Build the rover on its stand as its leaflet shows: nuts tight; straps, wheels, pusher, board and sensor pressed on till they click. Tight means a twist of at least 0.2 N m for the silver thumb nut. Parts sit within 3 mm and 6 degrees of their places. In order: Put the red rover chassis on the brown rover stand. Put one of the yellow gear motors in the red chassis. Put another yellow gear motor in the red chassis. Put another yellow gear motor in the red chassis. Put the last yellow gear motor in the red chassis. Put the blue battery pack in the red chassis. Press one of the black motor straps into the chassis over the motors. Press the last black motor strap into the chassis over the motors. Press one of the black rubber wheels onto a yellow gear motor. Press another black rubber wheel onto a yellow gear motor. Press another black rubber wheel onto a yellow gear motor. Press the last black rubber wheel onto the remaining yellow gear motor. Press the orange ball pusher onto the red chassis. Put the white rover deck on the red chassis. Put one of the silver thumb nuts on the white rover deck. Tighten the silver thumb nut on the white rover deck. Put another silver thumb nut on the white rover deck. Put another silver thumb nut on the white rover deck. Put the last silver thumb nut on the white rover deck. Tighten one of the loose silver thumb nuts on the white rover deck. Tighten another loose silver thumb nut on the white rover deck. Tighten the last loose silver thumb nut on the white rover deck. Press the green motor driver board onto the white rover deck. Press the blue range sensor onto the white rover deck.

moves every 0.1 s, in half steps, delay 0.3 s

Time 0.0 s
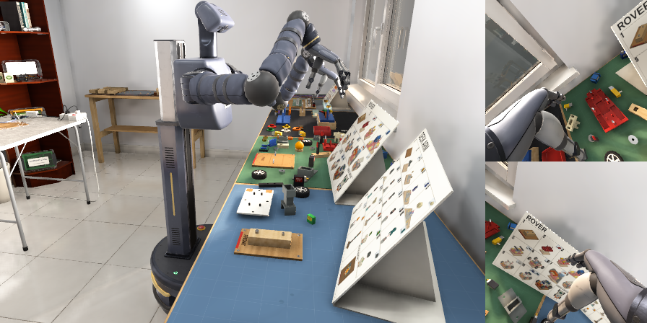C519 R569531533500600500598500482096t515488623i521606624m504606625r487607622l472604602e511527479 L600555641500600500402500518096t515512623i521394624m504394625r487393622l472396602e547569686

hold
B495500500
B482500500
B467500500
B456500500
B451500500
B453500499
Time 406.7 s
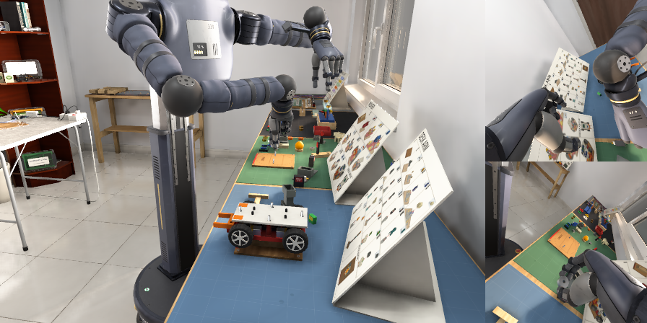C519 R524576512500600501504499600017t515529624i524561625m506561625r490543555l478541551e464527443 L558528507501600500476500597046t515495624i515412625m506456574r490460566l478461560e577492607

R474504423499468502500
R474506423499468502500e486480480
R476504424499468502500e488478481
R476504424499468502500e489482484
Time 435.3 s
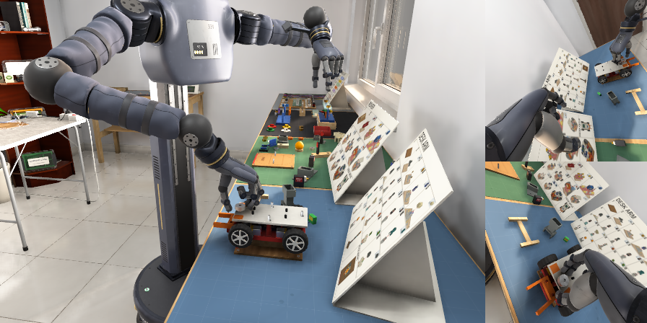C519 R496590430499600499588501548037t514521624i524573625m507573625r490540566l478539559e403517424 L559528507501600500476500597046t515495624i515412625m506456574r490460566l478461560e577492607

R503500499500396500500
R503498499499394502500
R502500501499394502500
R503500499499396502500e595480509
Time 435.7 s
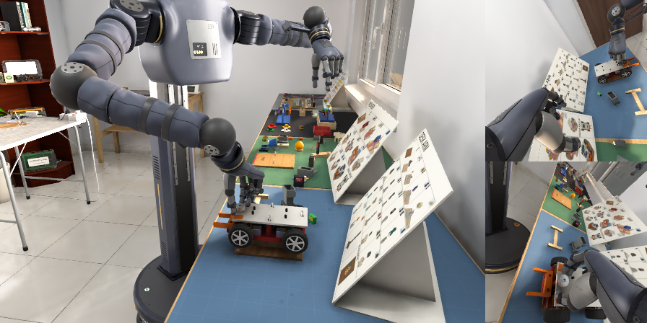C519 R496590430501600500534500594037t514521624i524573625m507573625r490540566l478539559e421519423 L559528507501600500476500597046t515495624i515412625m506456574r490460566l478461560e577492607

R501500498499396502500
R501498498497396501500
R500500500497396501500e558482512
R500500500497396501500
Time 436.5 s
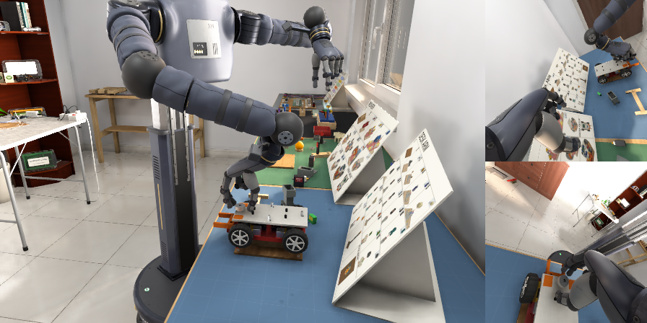C519 R497590431501600501410501543036t515522624i524573625m507573625r490540566l478539559e449514427 L559528507501600500476500597046t515495624i515412625m506456574r490460566l478461560e577492607

hold
hold
hold
hold
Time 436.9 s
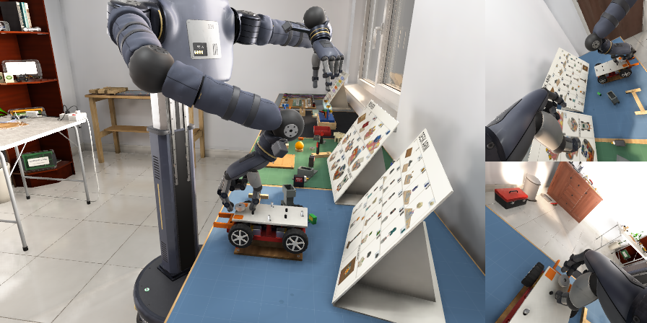C519 R497590431500600500400500508037t515521625i524573625m507573625r490540566l478539559e452511427 L559528507501600500476500597046t515495624i515412625m506456574r490460566l478461560e577492607

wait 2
Rt500507500i500491500m500492500
R499498502498502499500i500488500m500488500
Rt500507500i499494500
R500500500500502500500t500506500i499496500m500498500
R503500499500506500500t500503499i499497499m499499499
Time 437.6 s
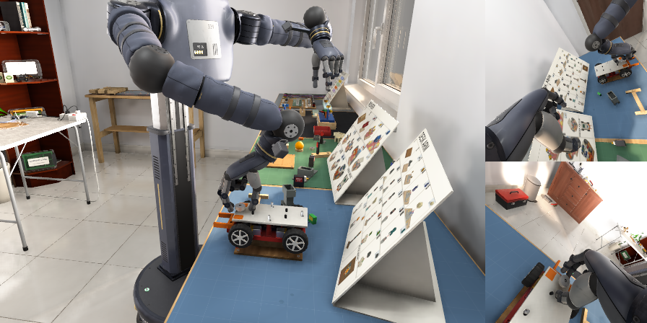C519 R497591431500600500400500508030t515524625i524568626m507569625r490540566l478539559e452511427 L559528507501600500476500597046t515495624i515412625m506456574r490460566l478461560e577492607

R503500499500514500500t501508497i499494498m499496498r500500499l501500499
R500500500500532500500t501510496i499493498m499493497r500500497l501500497
R500500500500550500500t501510497i499493498m500492497
R500498500500572500500t501511497i499492498r500500497e482508496
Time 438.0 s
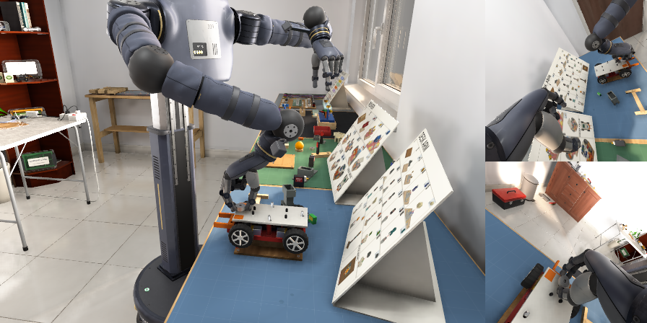C519 R497590431500600499401500514019t515530624i524563626m506565625r490540566l479539559e452511427 L558528507501600500476500597046t515495624i515412625m506456574r490460566l478461560e577492607

R500498500501592498500t502512497r500500497l500500498
R499500497501600498500l500500498
R499500497500600500500r500500497l500501498e443510486
R498498499500600500500r500500497l501501498
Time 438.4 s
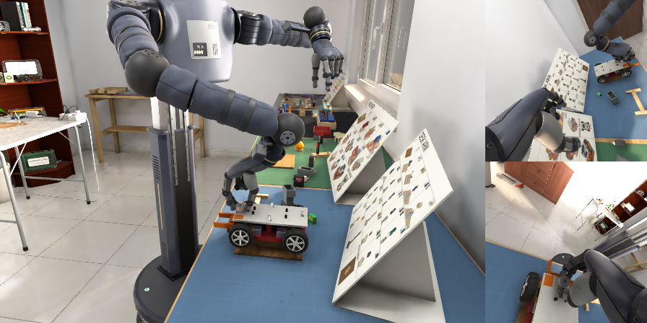C519 R497590431500600499422500562017t515531624i524562625m506563625r490540562l479539556e448514426 L559528507501600500476500597046t515495624i515412625m506456574r490460566l478461560e577492607

R498500499499602497500t501513496i498491497m500492497l500501498
R498500499499602497500t501514496r500501498l500501498e408504486
R498498499500600500500l500501498
R498500499500600500500m499492497r499501499
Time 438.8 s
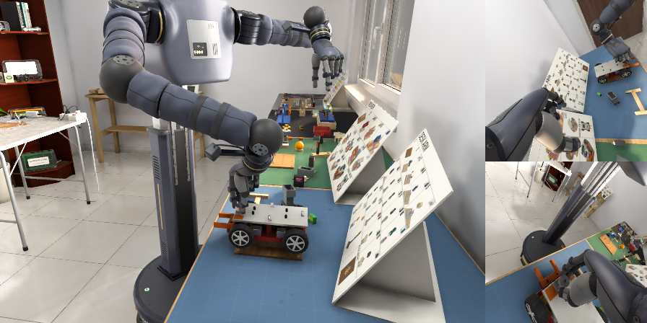C519 R497591430500600499487501599017t515531624i524562626m506563625r490540559l479541553e432517423 L559528507501600500476500597046t515495624i515412625m506456574r490460566l478461560e577492607

R498500499499600497500t502514496r499501499l500501499
R497498501499594497500e416484500
R497500501498588499500
R498500499498580499500t502513496m500493497r500502499
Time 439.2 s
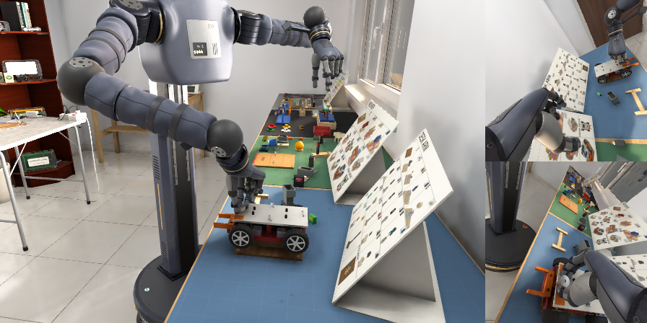C519 R496590430499600500559501581017t515531624i524562625m506563625r490541557l478542551e412516422 L559528507501600500476500597046t515495624i515412625m506456574r490460566l478461560e577492607

R499500502498572499500
R498500503500568500500e464510513
R500500504500568500500t502512497i499492498m500494498e463542529
R500500504500572500500t502510497i499493498e465566542
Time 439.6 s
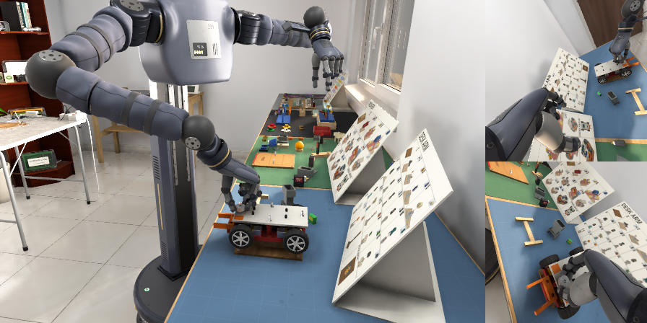C519 R496590430499600500593501538017t515531624i524562625m506563625r490543556l478542551e403513422 L559528507501600500476500597046t515495624i515412625m506456574r490460566l478461560e577492607

R500500504500576500500t502513496i499492497e474584554
R499500502498586499500e489592564
R499500502497598501500t503513496
R499500502499602502500m500493497
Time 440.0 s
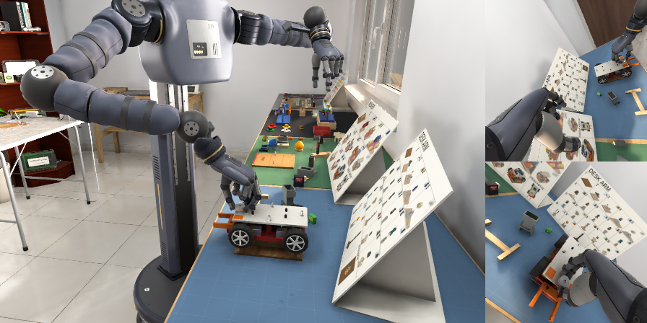C519 R496590431499600501598501479017t514530624i524562625m506563625r490543556l478542551e394526431 L558528507501600500476500597046t515495624i515412625m506456574r490460566l478461560e577492607

R502500501499602502500
R502500501499604502500t503514496i498491497
R501500503499604502500t503515495m499493497e588564556
R502500504499602502500t503516495
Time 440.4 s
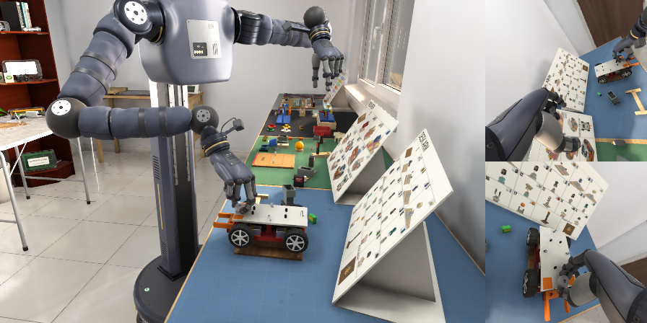C519 R496590431500600501558501418017t515530624i524562625m507563625r490543556l478542551e401543444 L559528507501600500476500597046t515495624i515412625m506456574r490460566l478461560e577492607

R502498504501596503500i498491497
R501498506501564503500
Rt502516495i498490497m500493497
Rt502514496i498491498m500494498
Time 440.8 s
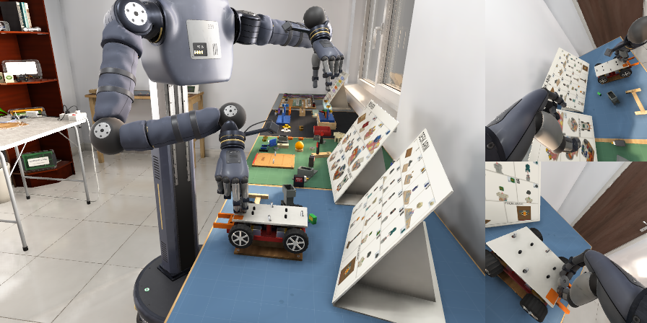C519 R497590431502600500494500400017t515530624i524562625m506563625r490543556l478542551e415553453 L559528507501600500476500597046t515495624i515412625m506456574r490460566l478461560e577492607

Rt502511497i499493498m500495499
hold
Rt502510497
Rt501509498m500496498
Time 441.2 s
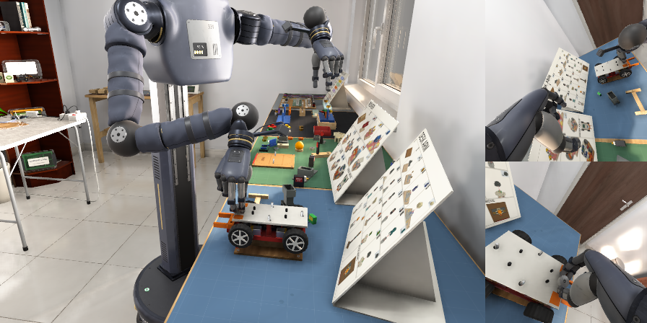C519 R497590431501600500475500403017t515530624i524562625m506563625r490543556l478542551e423556458 L558528507501600500476500597046t515495624i515412625m506456574r490460566l478461560e577492607

Rm500495498
Rt501511497i498492497
Rt502513496i498491497m500494497
hold
Rt502514496
Ri498490497m500493498
Rt501508498i499494499m500496499
Rt500501500i500499500m500499500
R500498500500496500500t500498500i500501500m500501500
R500496500500488500500t500497500i500502500m500503500
R499496502500466500500t500496499i500503499m500504499
R500498500500432500500t500493500i500508499m500507499r500499502l500499501e435472458
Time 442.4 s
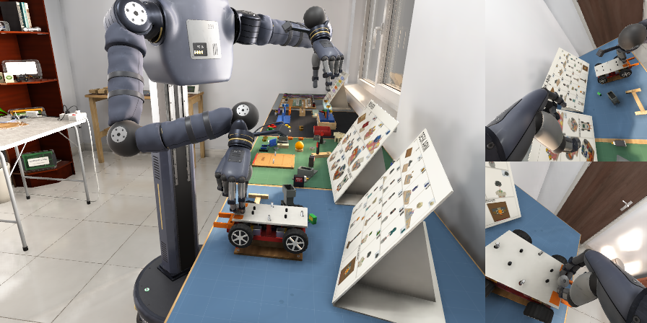C519 R497590431500600500475500403019t515530624i524563626m506564625r490543556l478542551e423556458 L559528507501600500476500597046t515495624i515412625m506456574r490460566l478461560e577492607

R498500499500406500500m500507500r500497503l500498503
R496500500500398500500t500495501r500497505l501498506
R496500500501396498500m500502501r500499506l500499504
R498498499503396499500e426422441
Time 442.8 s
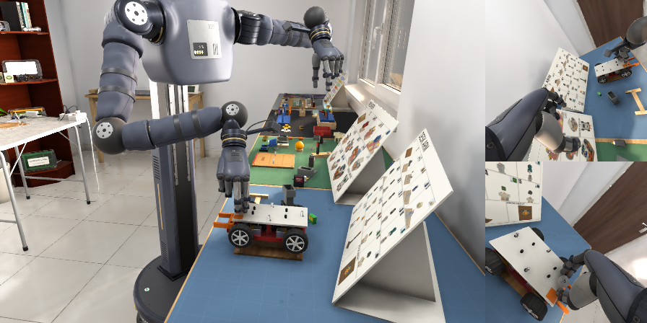C519 R497590431500600500513500401030t515524624i524569625m506570625r490542557l478542552e416553453 L559528507501600500476500597046t515495624i515412625m506456574r490460566l478461560e577492607

R498498499503396499500r500500502l500500502
R498500496501398498500r500500502
R498500496501404498500r500500502e487420445
R500498496502416497500r500500502l501500501e507424446
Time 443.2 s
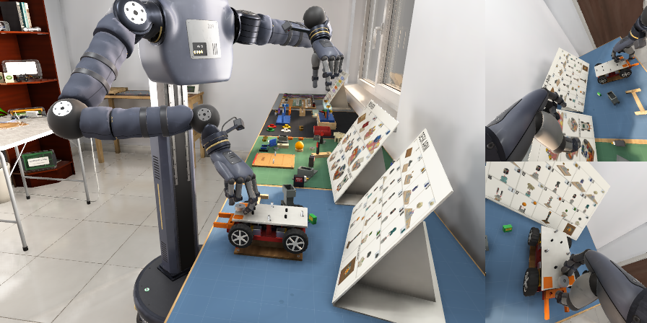C519 R496590432498600500579501439037t515521625i524572625m506573626r490541563l478540556e398540441 L558528507501600500476500597046t515495624i515412625m506456574r490460566l478461560e577492607

R500496496502424497500e522430453
R500498496501428498500r500500501e532446463
R500498493500430500500l500499501
R500498496502430501500
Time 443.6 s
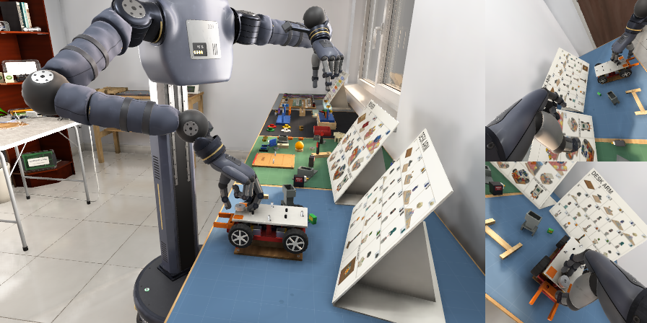C519 R496590431499600500599501510037t515521625i524572625m506573626r490540565l479540558e396519427 L558528507501600500476500597046t515495624i515412625m506456574r490460566l478461560e577492607

R503498499503422499500
R504498498501410498500
R503500499500400500500
R503498499500396500500
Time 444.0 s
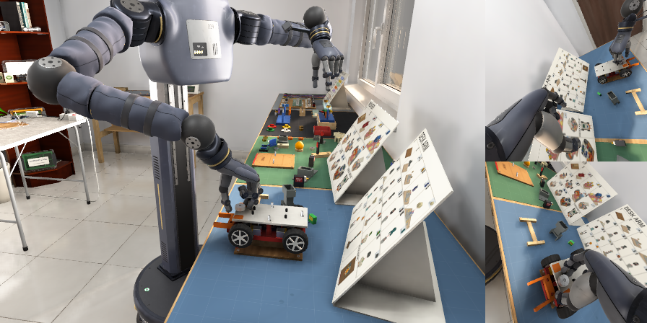C519 R496590431499600500579501561037t515521625i524572625m506573626r490540566l478539559e405517424 L558528507501600500476500597046t515495624i515412625m506456574r490460566l478461560e577492607

R503500499500396500500e604498498
R503500499499396502500
R503498499499396502500e601486508
R503500499499394502500
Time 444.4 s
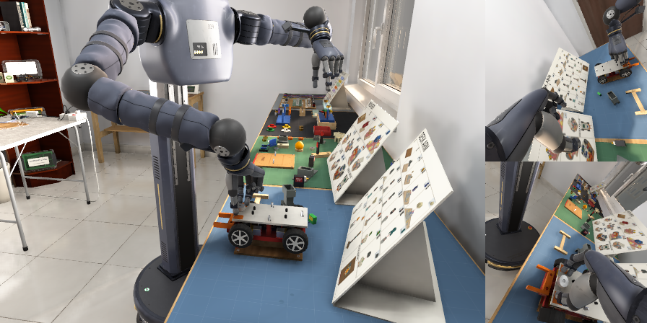C519 R497590431501600500515500599037t515521625i524572625m506573626r490540566l478539559e424519423 L559528507501600500476500597046t515495624i515412625m506456574r490460566l478461560e577492607

R501500498497394501500e579482513
R500500500497396501500
R500500500496396502500
R502500501497396501500e540480508
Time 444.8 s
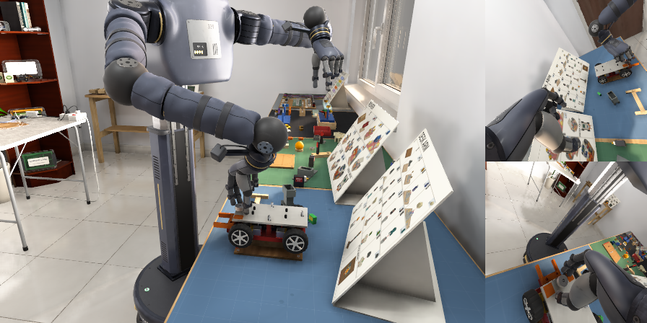C519 R497590431501600501448500586037t515521625i524572625m506573626r490540566l478539559e439517425 L559528507501600500476500597046t515495624i515412625m506456574r490460566l478461560e577492607

R502500501497414501500
R500504500497446501500e517478499
R500506500499474502500
R501502498e507488500
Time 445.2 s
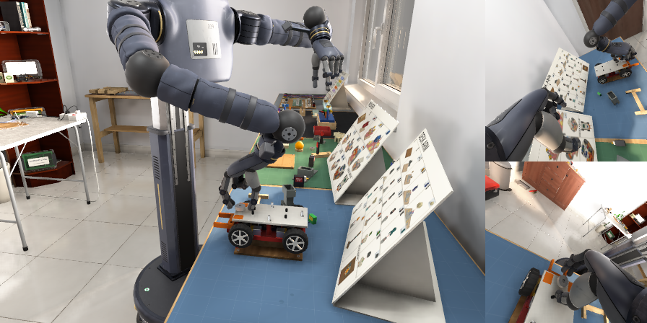C519 R497590431501600500402501520036t515521625i524572625m506573626r490540566l478539559e451512427 L559528507501600500476500597046t515495624i515412625m506456574r490460566l478461560e577492607

hold
hold
hold
hold
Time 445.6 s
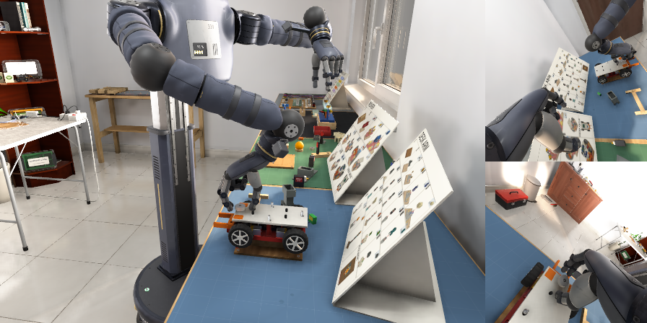C519 R497590431500600500400500508037t515521625i524572625m506573626r490540566l478539559e453510427 L559528507501600500476500597046t515495624i515412625m506456574r490460566l478461560e577492607

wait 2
R498500499t500509500i499493501m500491500
Rt500511500i499490501m500488500
Rt500502499i500498500m500498499
R500500500500502500500t501510498i500496499m500496498r500500499l500500499
R501500498500508500500t501517494i499493497m500492496r500500497l501500497
R500500500500514500500t503526491i498487496m500486495
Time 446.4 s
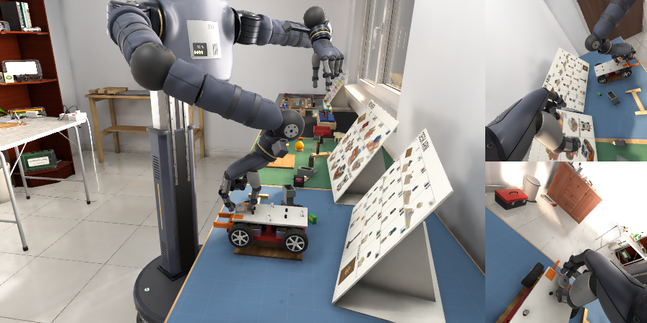C519 R497590431500600500400500508024t515527625i524567626m506566626r490540566l478539559e453510427 L559528507501600500476500597046t515495624i515412625m506456574r490460566l478461560e577492607

R498498499500530500500r500500497l501501497
R498498499501550498500r500500497l501501497
R498500499498574499500
R498500499498592499500r500500497l500500498e466510491
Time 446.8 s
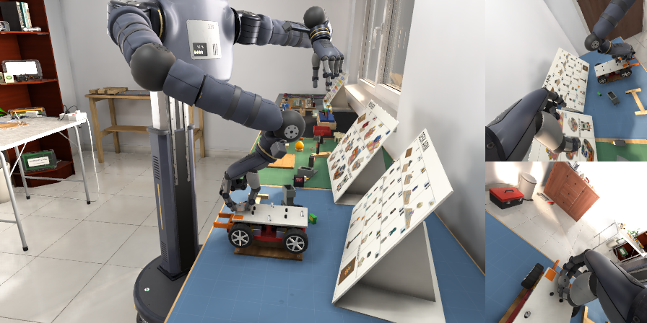C519 R497591431500600500401500514017t515532623i523564625m506564625r490540564l479539557e453510427 L559528507501600500476500597046t515495624i515412625m506456574r490460566l478461560e577492607

R498498499500600500500t502522492i499490497l500500498
R498498499501600498500t503523491r500501497l500500498
R498500499501600498500
R498500499500602500500t502521492i498491497r500501498l500501499e419504483
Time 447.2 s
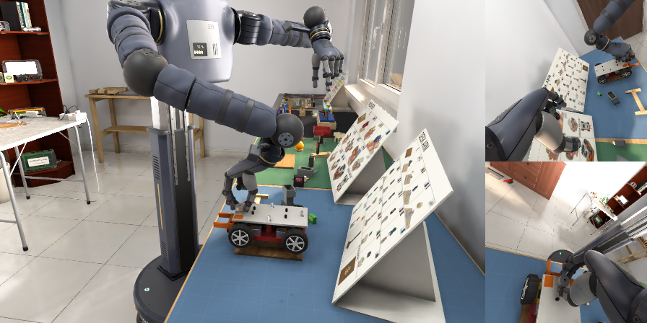C519 R497590430500600499422501562016t515533623i523564625m506564625r490540560l479540554e448513426 L559528507501600500476500597046t515495624i515412625m506456574r490460566l478461560e577492607

R498500499500602500500t502520493m499489496l500501499
R497500501499600497500
R497498501499600497500t502519494r499501499l500501499e401494493
R497500501500600500500i499492498m500490496
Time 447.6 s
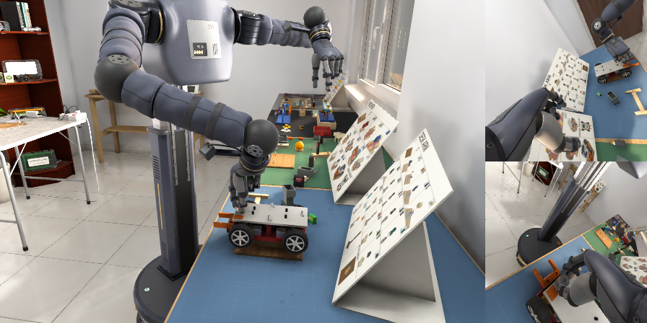C519 R497590430499600499487500599016t515533623i524564625m506564625r490541558l479540552e433515423 L558528507501600500476500597046t515495624i515412625m506456574r490460566l478461560e577492607

R499500502500594500500t502518494
R499500502498588499500r500501499
R499500502498580499500t502516494
R499500502499570497500i498493498m500491497
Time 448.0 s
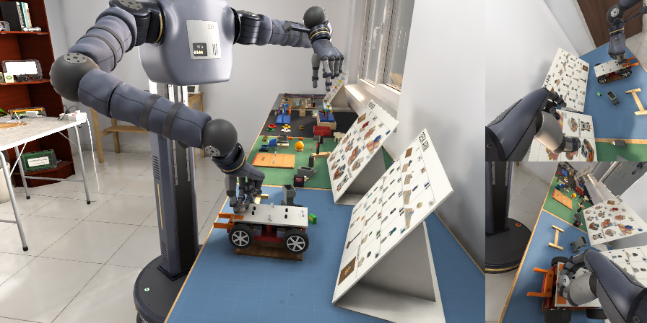C519 R496590430498600500566501575016t515533624i524564625m506564625r490542556l478542551e409514422 L558528507501600500476500597046t515495624i515412625m506456574r490460566l478461560e577492607

R499500502501564498500t502515495e469502509
R500500504500564500500e466530521
R500500504500568500500e466558536
R501500503500572500500e473578547
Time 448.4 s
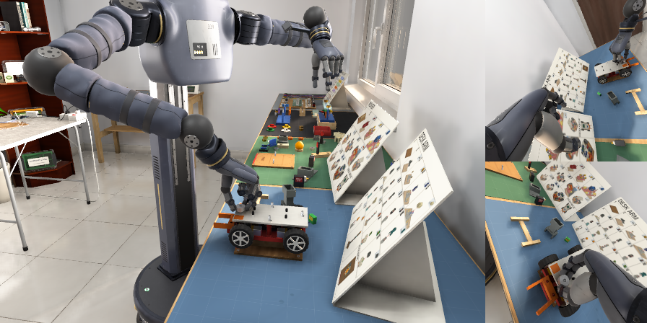C519 R496590430499600500596501527017t515533624i524564625m506564625r490543556l478542551e400512423 L559528507501600500476500597046t515495624i515412625m506456574r490460566l478461560e577492607

R502500501500582500500e486590557
R500500500499594502500
R500500500499600502500
R502502501497602501500
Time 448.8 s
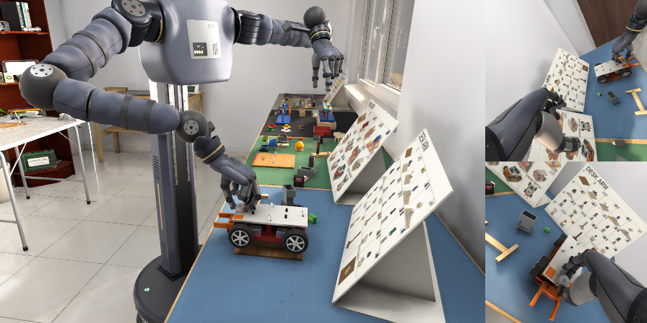C519 R496590431500600501599501483017t515532624i524564625m506564625r490543556l478542551e395522429 L558528507501600500476500597046t515495624i515412625m506456574r490460566l478461560e577492607

R502500501497604501500
R502500501499604502500
R502500501501602503500e596558554
R503500502501602503500
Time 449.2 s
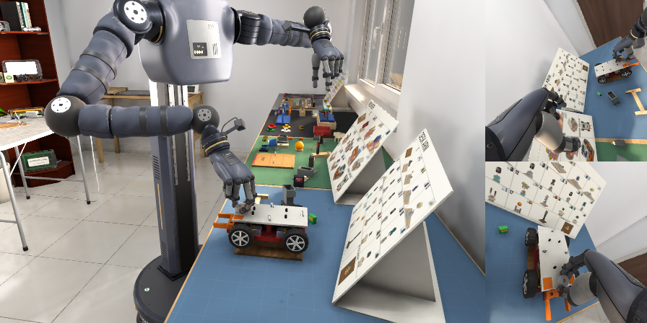C519 R496590431501600500554500416017t515532624i524564625m506564625r490543556l478542551e403544444 L558528507501600500476500597046t515495624i515412625m506456574r490460566l478461560e577492607

R502500501501576503500
R501500503501534503500
hold
hold
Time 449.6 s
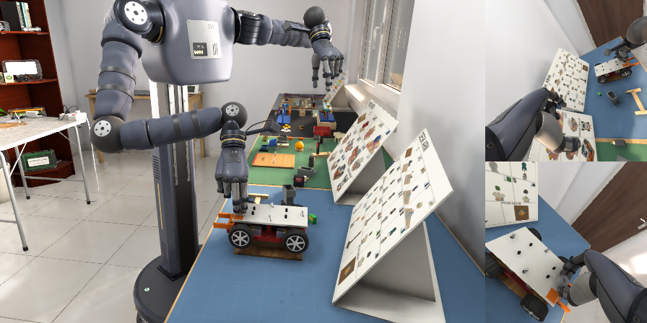C519 R497590431501600500490500401017t515532624i524564625m506564625r490543556l478542551e418553453 L559528507501600500476500597046t515495624i515412625m506456574r490460566l478461560e577492607

hold
Rt503516495i499494498
hold
hold
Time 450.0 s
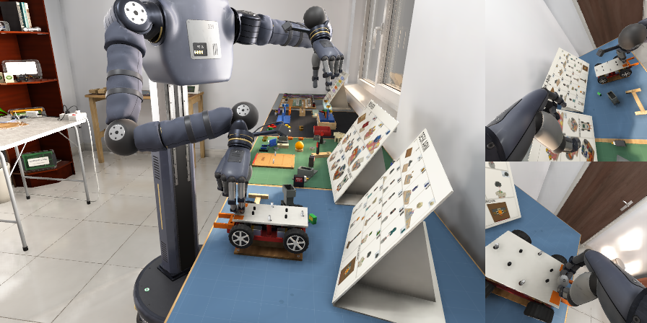C519 R497590431501600500475500403017t515532624i524564625m506564625r490543556l478542551e423555455 L558528507501600500476500597046t515495624i515412625m506456574r490460566l478461560e577492607

Rm499491496
R500500500500502500500i499493498
hold
hold
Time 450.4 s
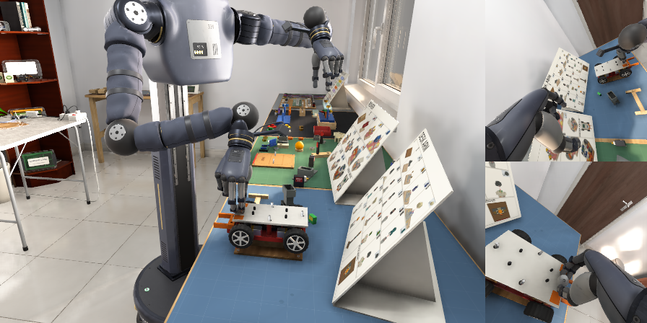C519 R497590431500600500475500403017t516532624i524564625m506564625r490543556l478542551e423555455 L558528507501600500476500597046t515495624i515412625m506456574r490460566l478461560e577492607

R500500500500498500500t500508497i499496499m500496498
R500500500500496500500t500499500i499500500m501500500
R500498500500492500500t500499500i500502500m500501500
R499496502500480500500t500498500i500503500m500503500
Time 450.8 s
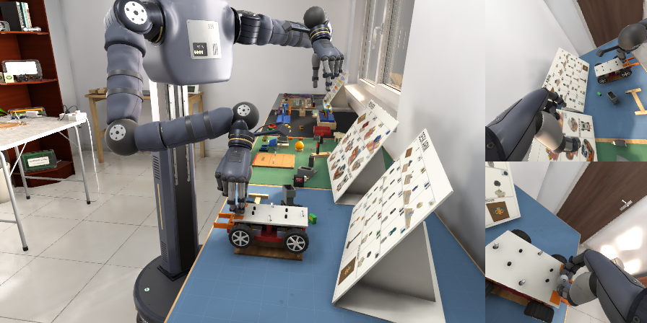C519 R497590431500600500475500403017t516532624i524564625m506563625r490543556l478542551e423555455 L559528507501600500476500597046t515495624i515412625m506456574r490460566l478461560e577492607

R500496500500446500500t500497500i500504500m500504500e448476466
R498498499500412500500t500491500i500507500m500507500r500499502l500499501
R496498500500398500500t499492500i500505500m500506500r500497503l501497503
R496500500501396498500r500498506l501498505e411434443
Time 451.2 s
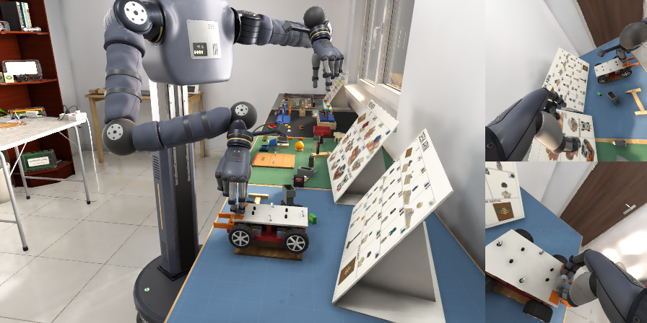C519 R497590431500600500483500402021t516530624i524567625m506566625r490543556l478542551e421554454 L559528507501600500476500597046t515495624i515412625m506456574r490460566l478461560e577492607

R497500501503394499500r500499504
R500498500503396499500r500500503l500500502
R500498500501400498500m501500500r500500502l500500503
R498500499501402498500r500500502e482420449
